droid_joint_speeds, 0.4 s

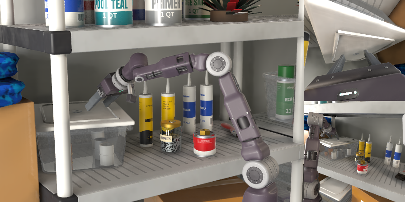R joints -37 20 25 87 -52 37 59, 534 399 212, 68 40 -62, -51 86 0, 70. Camera -1155 698 563, 94 -27 -20, -28 -96 -1

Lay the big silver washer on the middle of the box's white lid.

done
